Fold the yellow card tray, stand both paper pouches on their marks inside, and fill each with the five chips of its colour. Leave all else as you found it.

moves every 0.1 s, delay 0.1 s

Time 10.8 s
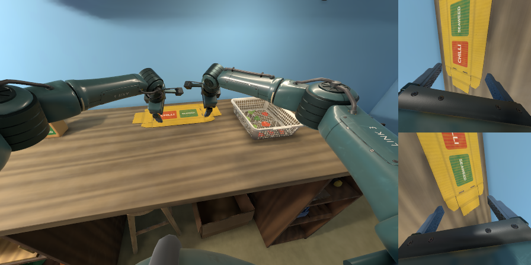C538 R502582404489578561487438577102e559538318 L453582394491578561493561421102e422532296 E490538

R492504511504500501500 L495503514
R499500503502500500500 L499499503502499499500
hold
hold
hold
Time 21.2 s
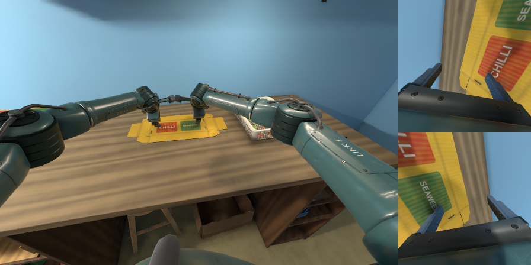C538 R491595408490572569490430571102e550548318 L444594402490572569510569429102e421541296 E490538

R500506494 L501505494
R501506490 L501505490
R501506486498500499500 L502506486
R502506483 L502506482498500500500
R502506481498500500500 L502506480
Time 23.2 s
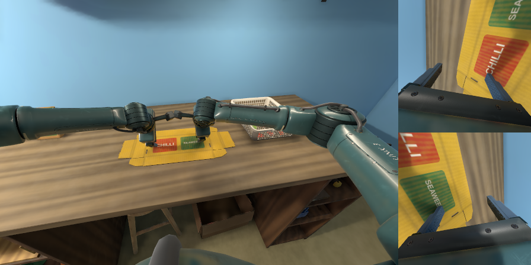C538 R495595376490575565490434574101e572549315 L448594368491575566510566426101e397532286 E490538

R503505480497500499500 L502505479
R503505480 L502505479498499500500
R503505479 L502506478
R502505479 L502506478498500499500
R502505480498500500500 L502505478497500499500
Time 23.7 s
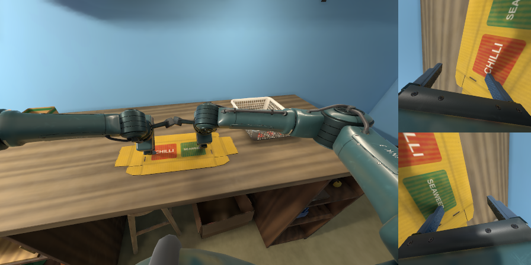C538 R496595365491576564489435576101e575549314 L449594358491576565511565425101e393532283 E490538

R502505480 L501505479
R503505480498500499500 L502506479498500500500
R503505479498500499500 L502505478
R503505481498500499500 L502505479498500500500
R502504483498500499500 L501505482
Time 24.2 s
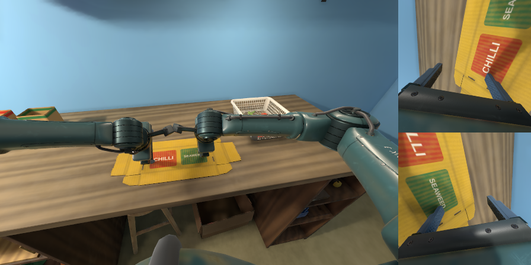C538 R497595354491577563489437577101e577550313 L450595346491577563511564424101e390531280 E490538

R502504486 L501505486
R501505490 L501505489498500500500
R501505494 L501504492
R501504496 L500504495
hold
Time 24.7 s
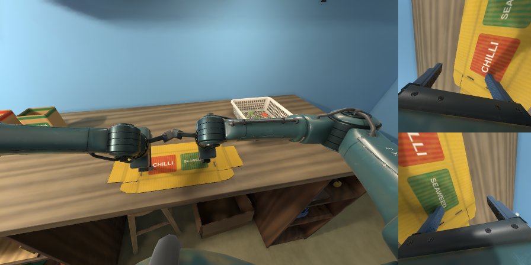C538 R497595348491578562489438577101e578550313 L451595340491578562511563423101e389531279 E490538

hold
hold
R500504500
hold
R500500500 L500500499
R500496500499500500500 L500497499499498498500
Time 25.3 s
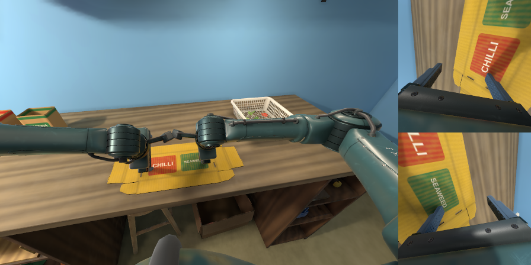C538 R498595348491578561489438578101e578550313 L451595340492578562511562423101e389531279 E490538

R500495501496500500500 L500495496497485489500
R499495502493500499500 L501494492495470479500
R499496502491500498500 L502496490494463475500
R499496503490500498500 L502496490494461474500
R499496503490500499500 L502496489494460475500e500508500
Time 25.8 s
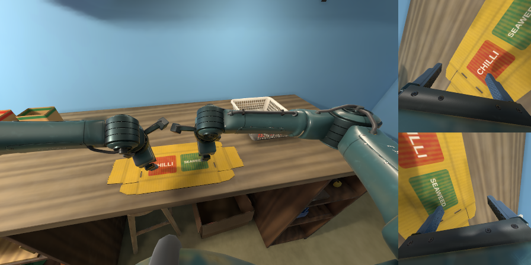C538 R497593348493584554488446583102e577548314 L452593336491584553553549431102e388534279 E490538

R499497502490499499500 L502496489494459477500e500504500
R499498502490499499500 L503496489494458478500
R499499503491500499500 L503496490494458480500
R499500503491500499500 L502498490493457481500
R499500503490500498500 L502500490493456482500
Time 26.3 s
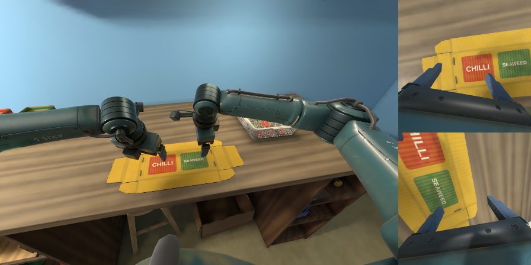C538 R497591350495593537486463592102e574546315 L453589331494592538599510492102e388536279 E490538

R499498503490500498500 L503501489492456485500
R499498502491500499500 L502502489492455486500e504503503
R499499502491500499500 L502503489492455488500
R499500503490500499500 L502503490492454490500
R499501503490500499500 L502504490492454491500
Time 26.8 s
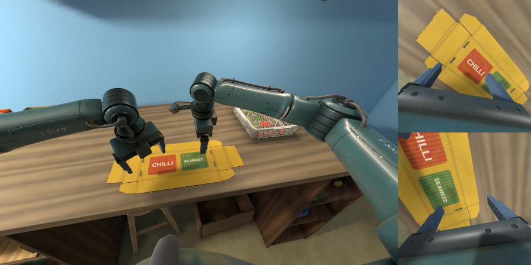C538 R496590351497598519485481597102e569545316 L454590325496598521572488569102e389540280 E490538

R499503503491500499500 L503504489492454493500
R499503502492500499500 L502503490492458495500
R499502502493500499500 L502503492493464496500
R499502502495499499500 L501502494495475497500
R499501501497499499500 L501501496497484498500
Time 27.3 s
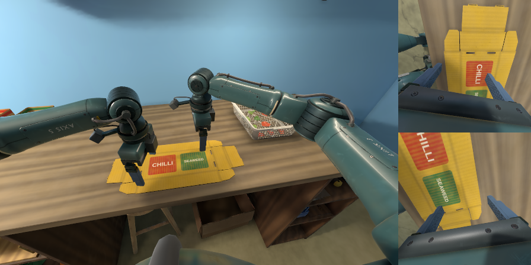C538 R496591352499600502485497599102e563545317 L455591319498600504499496600102e391543282 E490538

R500501501 L500500498498491499500
R500500501499500500500
R500500500 L500500500
hold
hold
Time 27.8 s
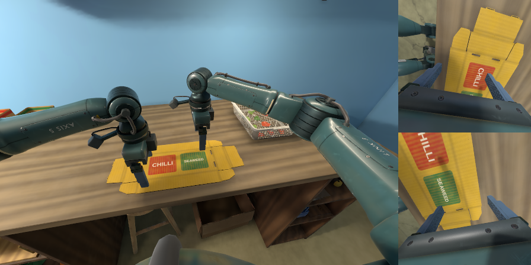C538 R496592353500600499484501599102e561545317 L456592318500600501483499599102e391544281 E490538

hold
R501513499 L503512500
R501524499e503508499 L505523500500500499500
R501525500 L504525501
R500518500500501500500 L501519501
R500514500 L500513500
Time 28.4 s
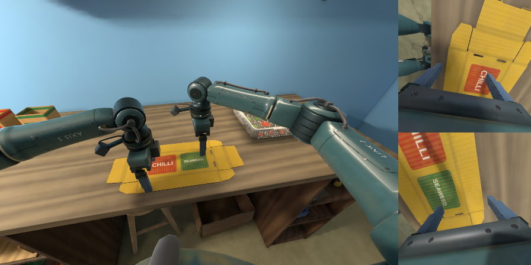C538 R496598352500600499484501599102e562548317 L457598318500600500483500599102e391547282 E490538

R500510500500500500500 L500509500
R500507500 L500507500
R500505500 L500506500
R500505500 L500506500
R500507500 L500508500
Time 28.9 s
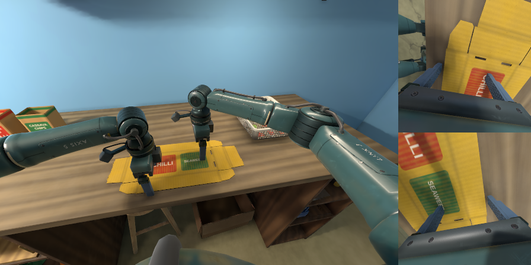C538 R496604353500600499485501599102e562551317 L457604319500600501483499599102e391550282 E490538

hold
hold
R500509500500500500496 L500509500498501500496
R500511499 L500509501497501500500
R500511500501500500496 L500510500497500499496
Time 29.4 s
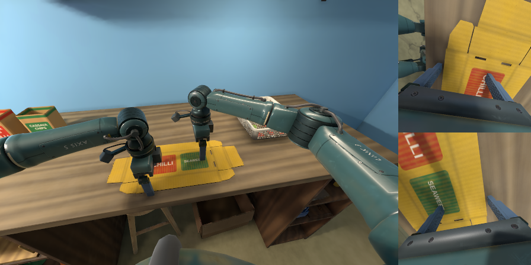C538 R496604353500600497485503599099e562551317 L457604319500600502483498599099e391550282 E490538

R500511500 L500509500497500499500
R500511500501500500496 L500509500497500499496
hold
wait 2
R500509500505500500505 L500507500493500499505
R500507500509500501500 L500505500488500498500
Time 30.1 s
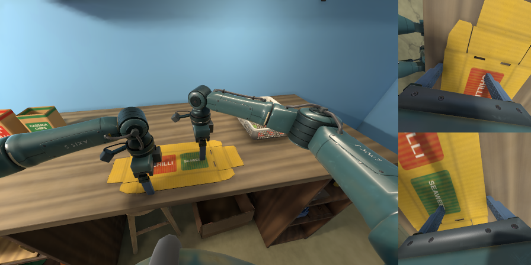C538 R496604353500600497485503599097e562551318 L457604320500600502483498599097e391550282 E490538

R500506499512500502500 L500504501486500498500
R500506499512500502505 L500504501485500498505
R501507498512500501505 L500504502486500498505
R501508498512500501505 L499504502486500497505e509500506
R501508498511500501505 L499505503487500497505
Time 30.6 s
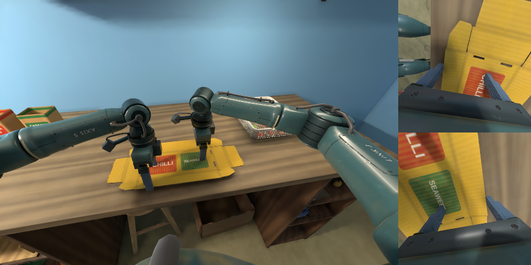C538 R496602352498599515485485598095e567551317 L457602320503599484483516597095e395550285 E490538

R500509497509500501505 L500505503488501498505
R501510497508500501505 L500506503490501498505
R501511497508500501505 L500507502491501498505
R501511497507500501505 L500507502491501499505
R501512498506500501505 L500507502492501499505
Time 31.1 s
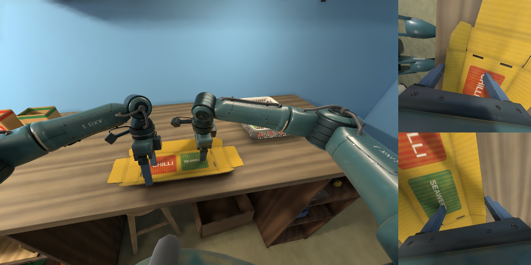C538 R496601351495596529485470594090e571550316 L457600321505595470484530594090e398549287 E490538

R501513498503500500505 L500508502494500499505
R500514499501500500505 L500509501496500499505
R500514499501500499505 L500510501497500499505
L500510500498500499505
R501514499500500500505
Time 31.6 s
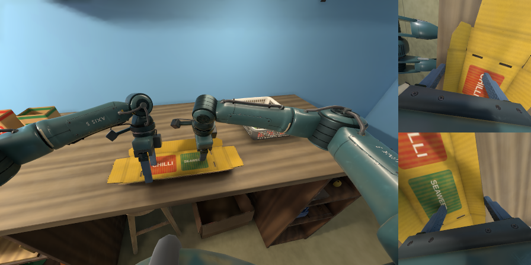C538 R496600351495594533486466593088e572550316 L456599322506594466484534593087e400549288 E490538

L500510500497501499505
R500515500500500500505
L500511501498501500500
hold
hold
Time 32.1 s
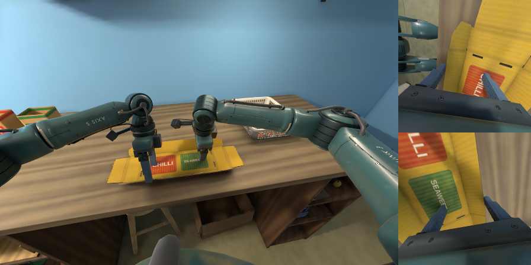C538 R496600351494594533486466593088e573550316 L456599322506594466484535593086e400549288 E490538

R500515500499500499511 L500511500500500500512
R500514504494500498500 L501512496506500501500
R499514507488500497500 L501514493513500502500
R500516504485500497500 L500515495516500502500
R500516503485500498500 L500515498515500502500
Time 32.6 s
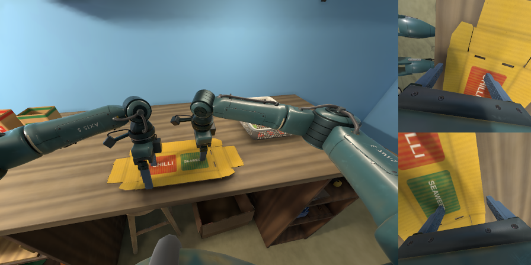C538 R496601352497598521485479597098e570550316 L457601320503598481484519597097e396549286 E490538

R500516502485501498500 L500514499512500502500
R500515502487501498500 L500512499508500501500
R500512501493500498500 L500510499503501500500
R500510501
hold
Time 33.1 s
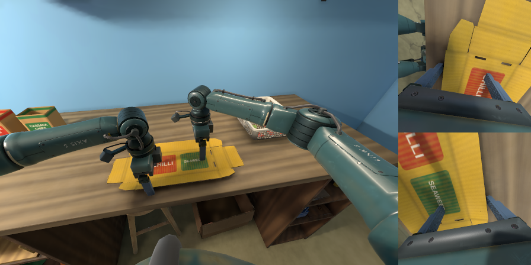C538 R496605352501600497484503599099e561552317 L457604319500600501483499599098e391549282 E490538

hold
R500508500505500501493e508499499 L500506501492500499493
R501507499509500501500 L499504503487500498500
R501507499510501501500 L499503503483501497493
R501508499510501501493 L499503503483501497500
R501508498512500502500 L499505503485501498493
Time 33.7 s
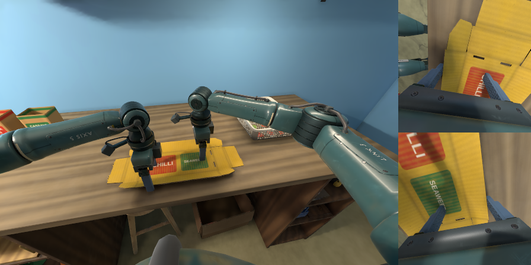C538 R496604352499600506485494599093e565550317 L457602320502599489483512598090e394549284 E490538

R501507497513500502500 L499506504486501498500
R501508497513500502493 L499506504487501498493
R501509497512500502500 L499507504489500498500
R501510497510500501493 L499508503490501498493
R501511497509501501500 L499508503490501498500e510500506
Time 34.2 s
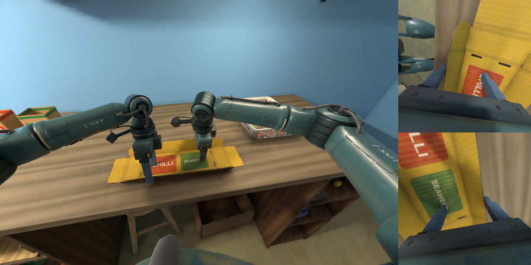C538 R496601351496596526485473595084e571550316 L456600322506595469484531594080e399549288 E490538

R501512497509501501493 L499509503492501499493e509499505
R501512497508500501500 L499509502494501499500e507500504
R501513498506500501493 L499510502494501499493e506500503
R501514499504500500500 L499510503494500499500e508505504
R501514499504500500493 L499512503495500499493e506508502
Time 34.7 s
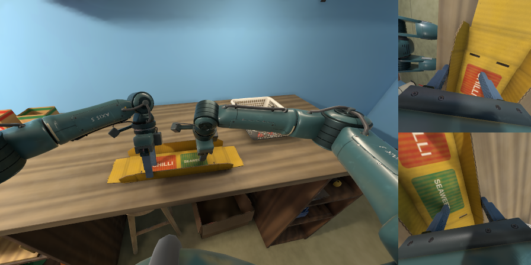C538 R496600349494592538486461591073e574550315 L456600324507592461485540590070e403547290 E490538

R501514498505500500500 L499513503e504505502
R501515499504500500493 L499513503498501500493
R501516499 L499513504
R501516499500501500493 L499512503499500500493
R501517498 L499513503
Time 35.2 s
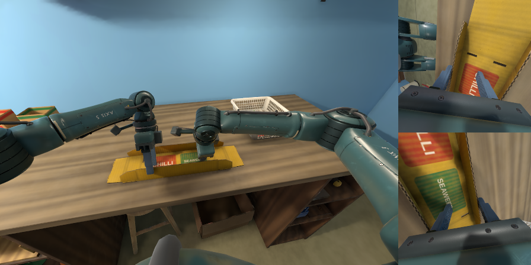C538 R497600347493589545486454588060e576550315 L456600325507590457485544589056e405547291 E490538

R501516500499500500493 L499512502498500500493
R501517499 L499513503
R501516500500501500493 L499512502498500500493
R501516499 L499512503
R501516500500501499493 L499512502499500500493
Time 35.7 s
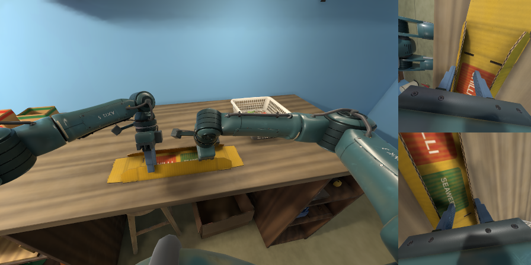C538 R497601345493589545486455588043e576551314 L456601327508590457485544589041e406547292 E490538

R501516499 L499512503
R501516500500501500493 L499513504498500500500
R501516499 L499513504
R502518498499500499495 L499512504499500500493
R502518497499500499500 L499512504499500500500
